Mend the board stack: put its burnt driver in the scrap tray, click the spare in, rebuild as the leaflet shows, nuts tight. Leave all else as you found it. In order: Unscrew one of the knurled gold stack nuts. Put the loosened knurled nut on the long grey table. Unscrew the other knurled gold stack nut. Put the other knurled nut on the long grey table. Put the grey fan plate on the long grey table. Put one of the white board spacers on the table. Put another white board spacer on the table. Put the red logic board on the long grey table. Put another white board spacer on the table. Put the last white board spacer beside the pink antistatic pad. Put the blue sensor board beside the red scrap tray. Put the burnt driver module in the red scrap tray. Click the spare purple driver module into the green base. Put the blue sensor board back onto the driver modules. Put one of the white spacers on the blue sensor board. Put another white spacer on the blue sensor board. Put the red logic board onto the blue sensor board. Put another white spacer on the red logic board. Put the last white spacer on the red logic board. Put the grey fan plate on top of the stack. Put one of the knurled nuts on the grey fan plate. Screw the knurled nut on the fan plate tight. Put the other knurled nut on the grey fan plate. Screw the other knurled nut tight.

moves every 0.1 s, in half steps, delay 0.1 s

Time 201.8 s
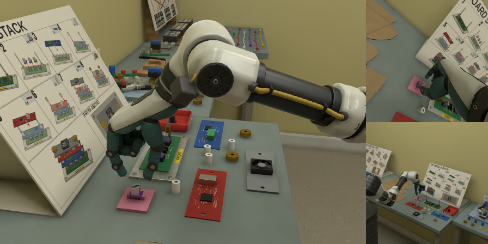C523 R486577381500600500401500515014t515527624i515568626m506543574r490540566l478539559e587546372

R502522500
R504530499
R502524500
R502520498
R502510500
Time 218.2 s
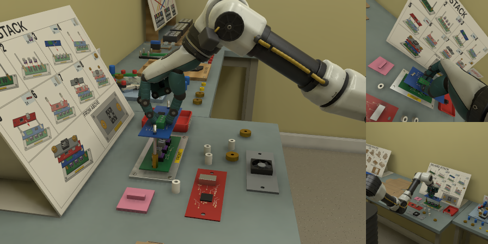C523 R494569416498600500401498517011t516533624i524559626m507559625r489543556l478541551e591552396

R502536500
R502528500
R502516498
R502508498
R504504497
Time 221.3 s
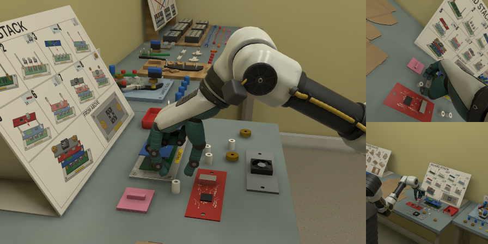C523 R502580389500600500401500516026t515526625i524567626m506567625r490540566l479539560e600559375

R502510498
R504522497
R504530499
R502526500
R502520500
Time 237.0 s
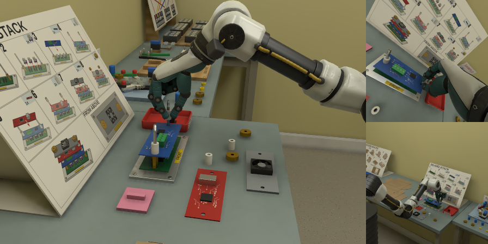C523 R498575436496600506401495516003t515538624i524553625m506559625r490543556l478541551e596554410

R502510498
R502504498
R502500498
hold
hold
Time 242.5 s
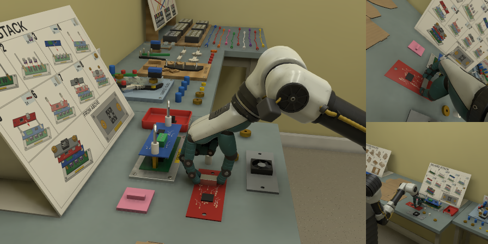C523 R516588396500600500402500518027t515523625i524565626m506565626r490540566l479539559e613567378

R502496498i499494498m499493497r500500497
R502492498r500500497l501500498
R502488498r500500497l500500498
R502484500
R502478500m500493498r500500497l500500498
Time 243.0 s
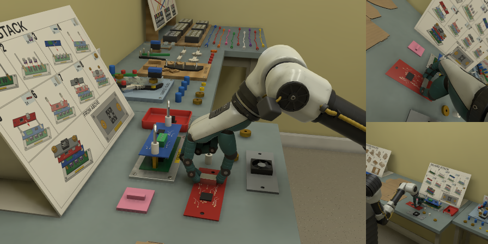C523 R516587396500600500402500518026t516524624i523565625m506565625r490540561l479539555e613567378

R502472498
R500458498t500513497r500501497l500501498
R500442500
R495424507
R491414514r499501499l500501499
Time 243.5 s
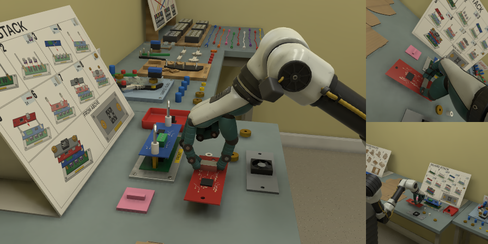C523 R516579396500600500402500518026t515524624i523565625m506565626r490540557l479540553e609565378

R481414528
R468428545500498498500
R458446562r500502499l500501499
R452464573
R450480576
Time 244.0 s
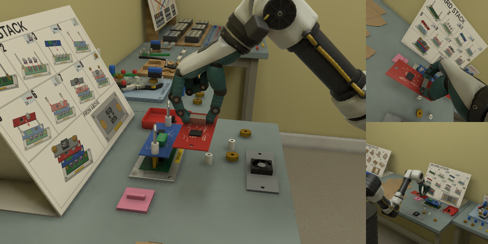C523 R509561406501600500402500517026t515524624i523565625m506565626r490542556l478541552e596557388

R448490576500498502500
R451498571
R458508564
R470514543
R486514519
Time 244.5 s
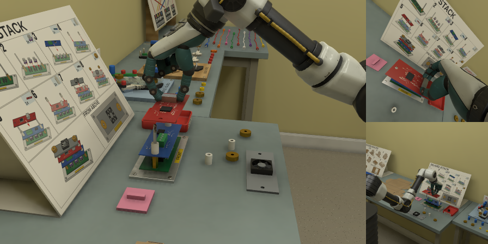C523 R496560425501600500401501516026t515524624i523565625m506565626r490543556l478542551e588548404

R498508502
R504502497500500502500
hold
hold
hold
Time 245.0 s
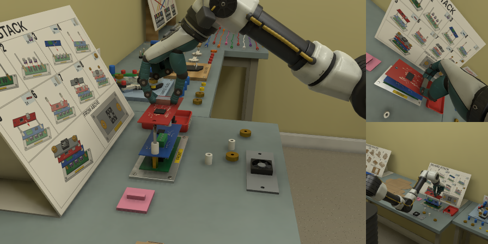C523 R494563428500600500401500516026t515524624i523565625m506565626r490543556l478542551e588547406

R500498498502496500500
R500498498502494500500
R500500498
R502504498
R504508497i500495499m500492497
R504510497
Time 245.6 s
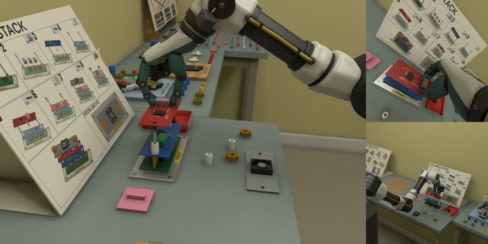C523 R494564428500600501401500514026t515524624i523565625m506565626r490543556l478542551e588547406

R502508498
R502508498
R502508498
R504510497
R502506498
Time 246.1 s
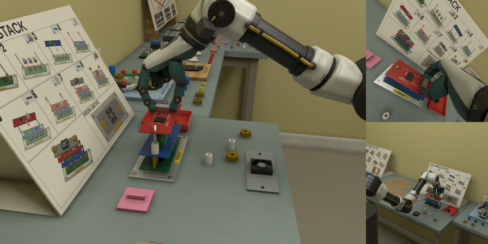C523 R494567428500600501401500514026t515524624i524565625m507565626r490543556l478542551e589548406

hold
R502496500
hold
hold
R502504498
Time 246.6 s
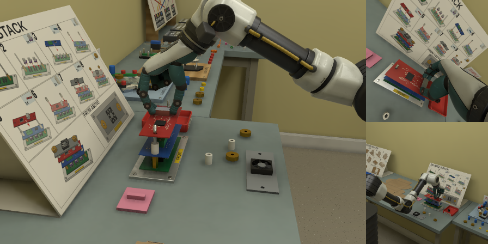C523 R494568428500600501401500514026t515524624i524565625m507565626r490543556l478542551e590549406

R502514498
R502518498
R502512498
R502506498
R504504497
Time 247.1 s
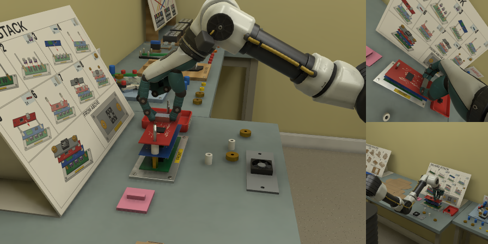C523 R494572428500600501401500514026t515524624i524565625m507565626r490543556l478542551e590550405

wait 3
R502498500t500506499i499498500m500496499
Rt500499500i500499500m500499500
R502496500t500498500i500502500m500502500
R502494498t500496500i500504500m500504500
R502488498t500494500i500509500m500510500r500499502l500499501
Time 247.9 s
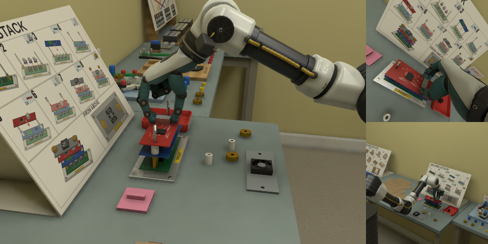C523 R494573428500600501401500514029t516522625i524566625m507566626r490543556l478542551e591550405

R502482498t500495500i500507500r500497503l501498505
R502472498t500499500m500505500r500498506l500499503
R502462498t500502500r500499504l501498506
R502450500r500500503
R505446497r500500502
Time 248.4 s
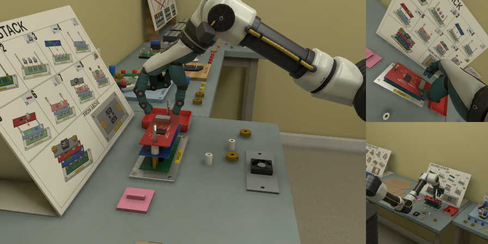C523 R494567428500600501401500514040t516519625i524574625m507574626r490541561l478540556e590549406

R524454487500502500500r500500502l500500502
R546468474r500500502l500500502
R566484464r500500502
R577496458r500500502
R581514455r500500502
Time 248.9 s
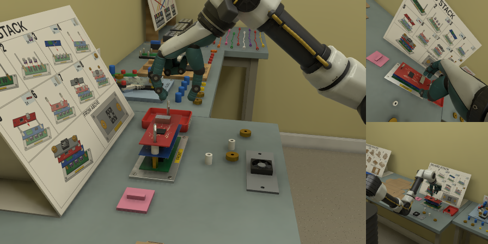C523 R504559423500600501401499515039t516520625i524574625m507574626r490540564l478539560e592552405

R575530456498502498500
R553556469
R531576481
R515580493
R507568494
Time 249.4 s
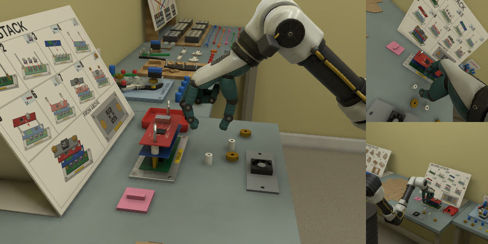C523 R517572415500600500401500516039t516520625i524574625m507574626r490540566l478539560e607564399

R503540495
R504514497
hold
hold
R502508498t499506500i500495500m500494500
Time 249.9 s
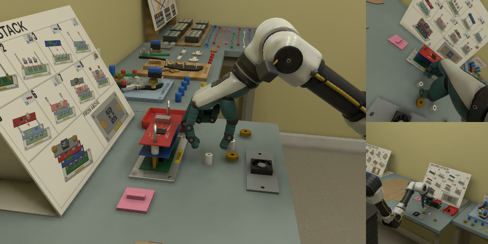C523 R518580415500600500401500516039t516520625i524574625m507574626r490540566l478539560e612567398

R502522498
R504530497500502500500i500495500m500494500
R504528497t500503499m500498499
R502520498t501507498i499496499m500496498r500500498l501500498
R502510498t500501500i500498500m500499500r500500501l501500500
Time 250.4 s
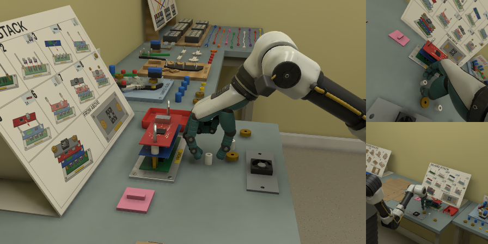C523 R518587415500600500401500516027t515526624i524568625m507568625r490540566l478539560e614568398

R502502498i500499500r500500501
Rr500500501l500500501
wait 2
Rt500506500i500495500m500494500
hold
Ri500495500m500494500
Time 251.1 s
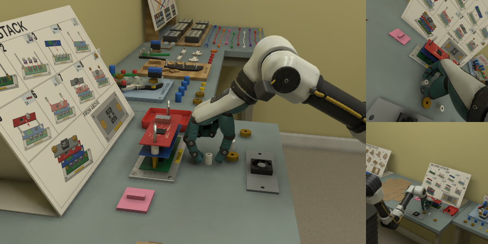C523 R518588414500600500401500516020t515529625i524565625m507564626r490540566l479539560e615568397

Rt500505500i500495500m500494500
Rt500504500i500495500m500494500
Rt500504500i500495500m500494500
Rt500500499i500495500m500499499
Ri500495500
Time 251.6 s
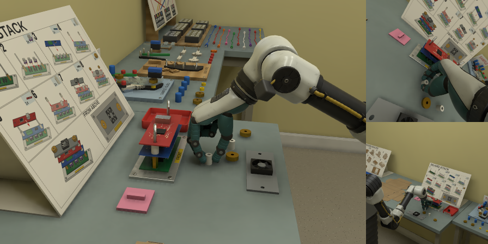C523 R518588414500600500401500516008t515534625i524557625m507557627r490540566l479539560e615568397

Ri500494500
Rt500504499i499499499m499496499
Rt501509498i499499498m499494498r500500498l500500498
Rt501512497i499499498m499494498r500500497l501500497
R502496500
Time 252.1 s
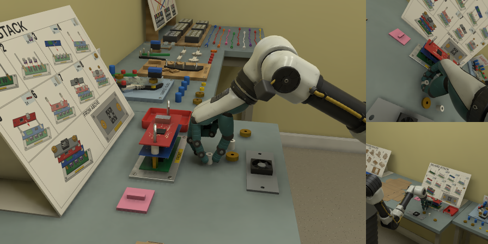C523 R518588414500600500401500516006t515535624i524554625m506556626r490540565l479539559e615568397

R502492500t500509498i499496499r500500497l501501497
R502488500m500494498r500500497
R502484498t499508498l500500498
R502478498t499509497m500494497r500500497l500500498
R502470498l500500498
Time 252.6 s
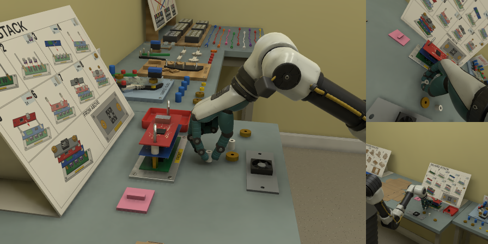C523 R518586415500600500401500517005t516535624i524554625m506557626r490540561l479540555e614568398

R500458498r500501497l500501498
R500440498500500502500t499510497m500494497l500501498
R497422496m500493497r500501498l500501498
R491408494500500502500
R473408487500498502500i499496498r499501499l500501499
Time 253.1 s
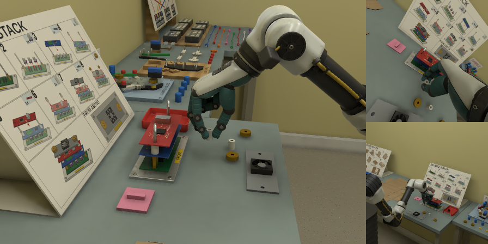C523 R517572414499600500401499517005t516536624i524554625m506557626r490541557l478541552e610566398

R450424478r499501499
R430448469500500502500t499511497
R417470462t499511496r500501499
R419490464t499512496i499496499
R428506468501500504500r500501499
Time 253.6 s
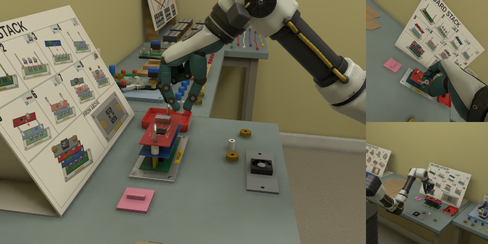C523 R501558408498600500401498516005t515536624i524554625m506557626r490542556l478542551e593554392

R450514478m499492496
R477514488
R495510497
hold
hold
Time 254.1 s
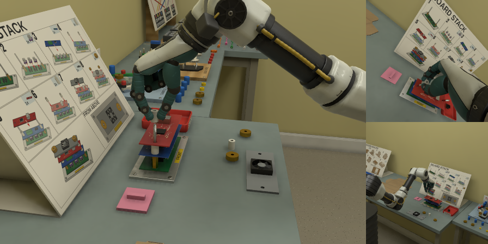C523 R492562405497600500401497516004t515536624i524554625m506556626r490543556l478542551e587549388

hold
R504496497502500502500
R503498495506500501500
R503500495508500500500
R503504495
R502506498
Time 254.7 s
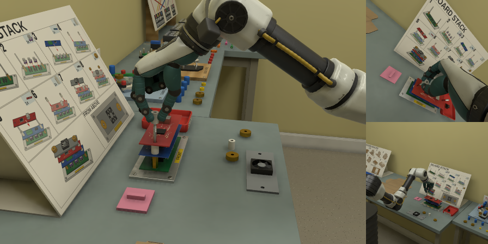C523 R492562404496600504401496516004t515536624i524554625m506556626r490543556l478542551e588550386

R502508498
R502508498
R504510497
R502508498
R502508498
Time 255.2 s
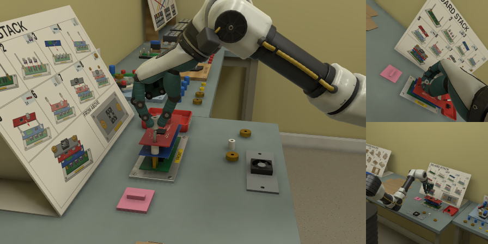C523 R492565404496600504401496516004t515536624i524554625m506556626r490543556l478542551e589551386

R502508498
R504508499
Rt498511496i499495498
hold
hold
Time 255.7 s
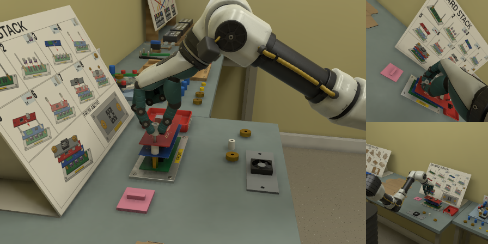C523 R492568404496600504401496516004t515536624i524554625m506556626r490543556l478542551e590552386

R502504498t498509497i499497499m500493497
R502512498t498507498i499498499m501494498
R502514498
R502512498
R502508498t499508497
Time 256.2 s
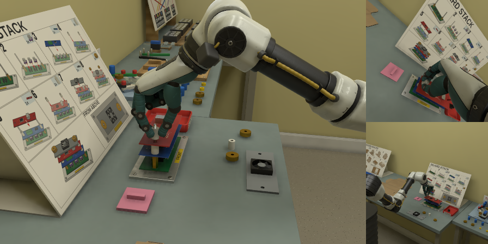C523 R492570404496600504401495516005t514535624i523554625m507557626r490543556l478542551e591552386

R502504498
hold
Rt501509498
hold
hold
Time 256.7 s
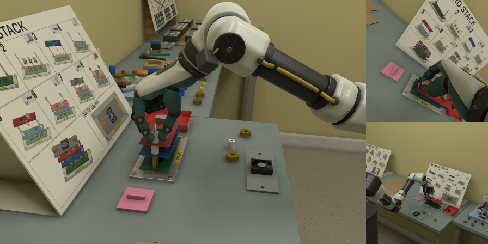C523 R492572404496600504401496516005t513535624i523553624m507557626r490543556l478542551e591553386

R502498498t500505499i500499500m499496499
Rt499500500i500499500m500499500
R502496498t499498500i500502500m500502500
R502494500t499496500i500504500m501504500
R502488500t500491499i501512500m500512499r500499502l500499501
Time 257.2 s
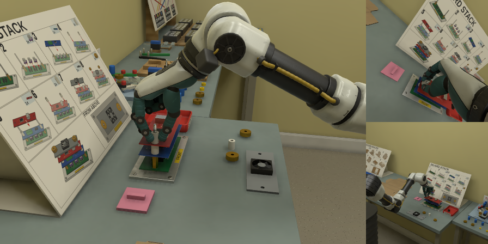C523 R492572404496600504401495516007t514534625i524554625m507558627r490543556l478542551e591553386

R502482500t501491499i500512500r500497503l500500503
R502474498t502495500m499506499r500498506l500499503
R504466497t501499500m499500499r500499504l501498506
R502454498i500501501r500500503
R506448501r500500502l500500503
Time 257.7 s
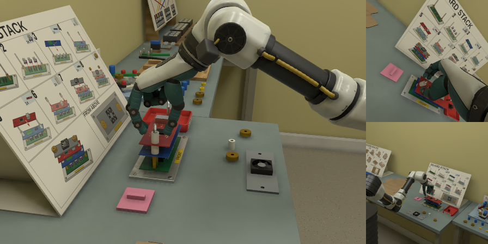C523 R492568404496600504401496516027t514525624i523567625m507569626r490540561l478540555e590552386

R523458512r500500502l500500502
R544470526500500498500r500500502
R563486540r500500502
R576496552498500498500r500500502l501500501
R580512553497500496500r500500502
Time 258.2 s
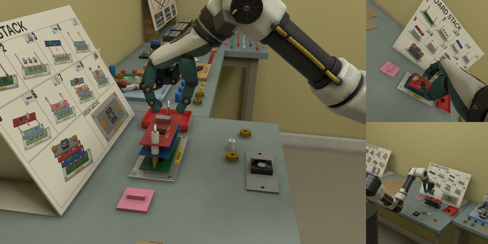C523 R500559409496600504401496516026t514526624i524567626m506567625r490540564l478539559e591553390

R578522551497500496500
R573534548
R571542547498500498500
R568550545
R564554542497500496500
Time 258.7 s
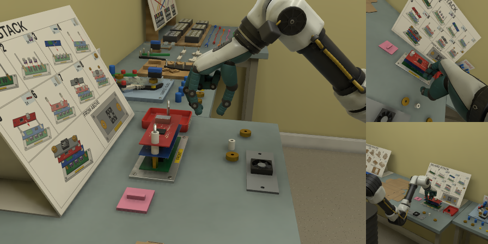C523 R519567422498600502401498516026t514526624i524567626m506567625r490540566l479539560e609563408

R554556534
R540550525
R523532512
hold
hold
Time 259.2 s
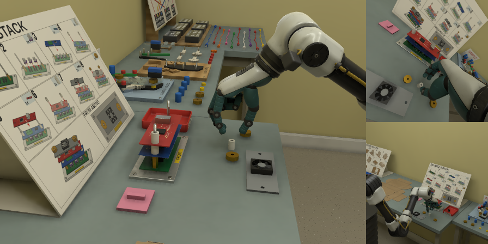C523 R531580431500600501401499516026t514526624i524567626m506567625r490540566l479539560e627566421

hold
hold
R502510502
R502524502
R502530502500500498500
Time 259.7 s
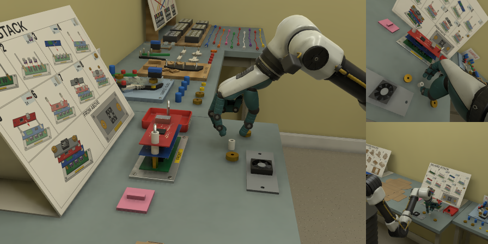C523 R531582431499600501401499516026t514526624i524567626m506567625r490540566l479539560e628566421

R502528500
R502520498
R502510498
R502500498
hold
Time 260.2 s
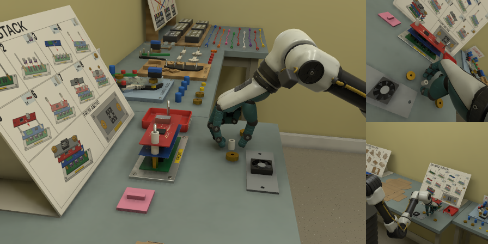C523 R531588431500600500401500516026t514526624i524567626m506567625r490540566l479539560e630567420

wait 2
Rt501504500i500494499m500496500
hold
Ri500494500m500496500
Rt500503500i500496500m500495500
Rt500503500i500496500
